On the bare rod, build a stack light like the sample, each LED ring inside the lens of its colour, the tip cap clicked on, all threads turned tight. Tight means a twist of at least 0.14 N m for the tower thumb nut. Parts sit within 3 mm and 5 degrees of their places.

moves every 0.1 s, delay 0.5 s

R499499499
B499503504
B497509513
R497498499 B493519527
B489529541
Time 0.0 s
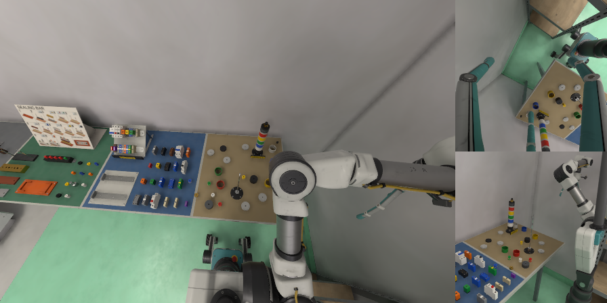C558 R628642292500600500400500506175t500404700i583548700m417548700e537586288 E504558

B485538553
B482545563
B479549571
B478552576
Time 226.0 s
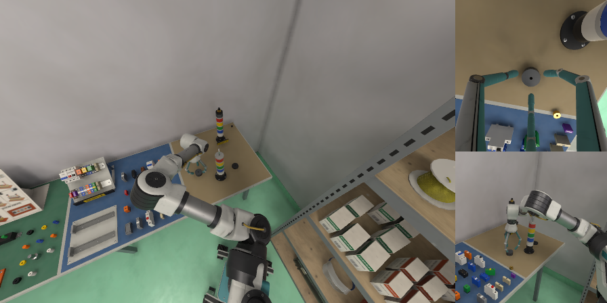C553 R450722380500600500514500401065t500461700i533519699m467519699e442609296 E426553

R501521498
R500519499
R501511499
hold
R501500499
hold
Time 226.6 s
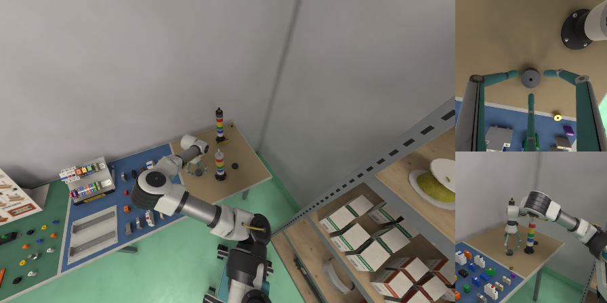C553 R450728380500600500514500401065t500461700i533519699m467519699e442611298 E426553

hold
Rt500506500i496498501m504497501
Rt500512500i491495501m509495501
Rt500511499i490494500m510494500
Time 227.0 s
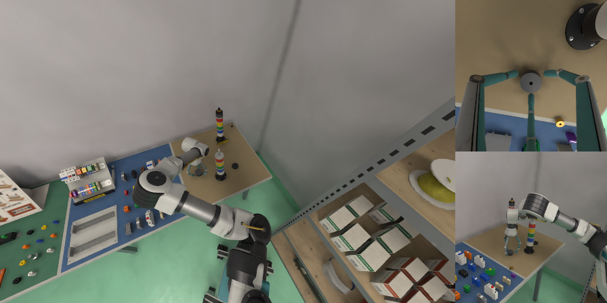C553 R450730380500600500514500401065t500461700i533519699m467519699e441612299 E426553

Rt500505499i494496499m506496499
Rt500508498i490494497m510494497
Rt500511497i486492496m514492496
R500491499t500511497i487493496
R500480498
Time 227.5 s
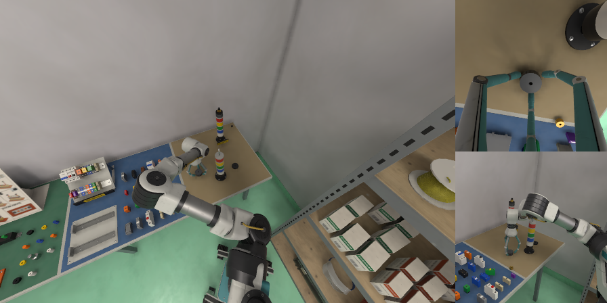C553 R450730380500600500514500401047t500471700i526515700m474515700e441613299 E426553

R501463498i487492496
R502449497
R504438496
R506433493e514472483
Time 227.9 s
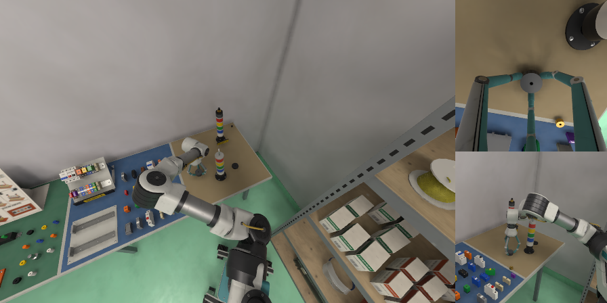C553 R450730380500600500514500401044t500473699i525514699m475515699e441612298 E426553

R509433489
R514434484
R518436481500499500500
R522437480
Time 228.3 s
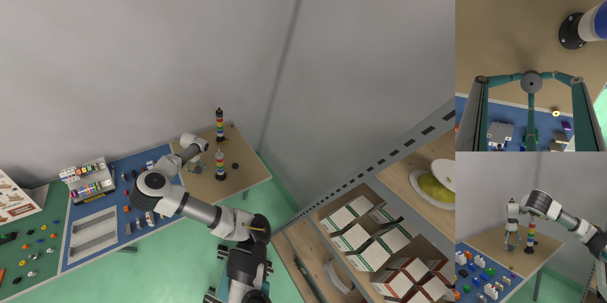C553 R451715380500600500514500401044t500473699i525515699m475515699e443606293 E426553

R524438482
R526438485e520477486
R528439488e522477490
R532440491e523477495
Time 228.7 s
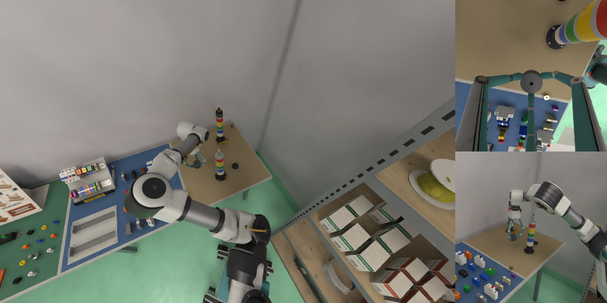C553 R454692375500600501515501401044t500473699i525515699m475515699e449596284 E426553

R537445495e523479501
R543453500e523480508
R543465503e521483512
R536476505e517487513
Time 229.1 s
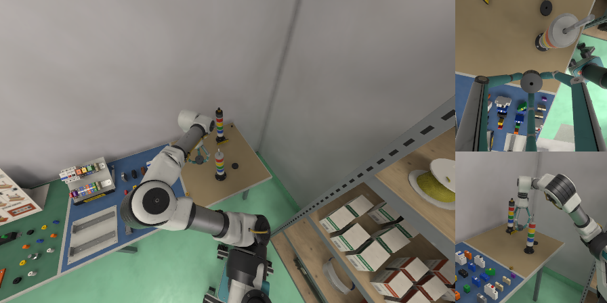C553 R464669370499600501515501401044t500473699i525515699m475515699e456587277 E426553

R524486504e511492511
R512492502
hold
R501498498
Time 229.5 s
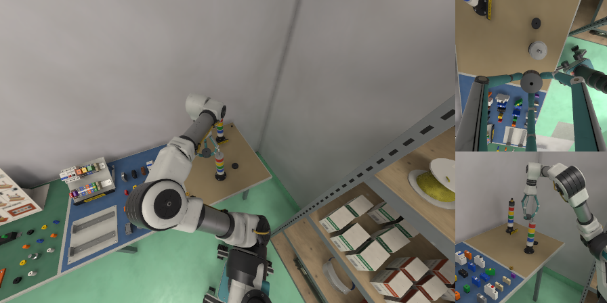C553 R478653370499600501515501401044t500473699i525515699m475515699e464580277 E426553

hold
hold
hold
hold
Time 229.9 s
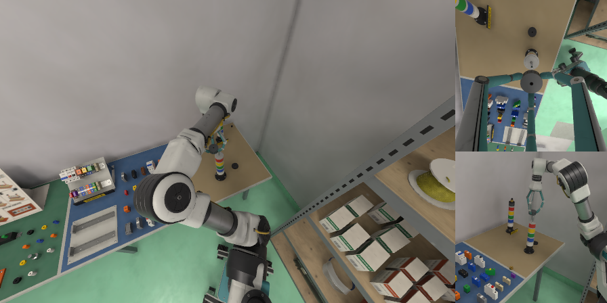C553 R482651371499600500515500401044t500473699i525515699m475515699e467577279 E426553

R506500503
R512501508499500500500
R517501512
R518502513
R513503508
R507504503500500500500
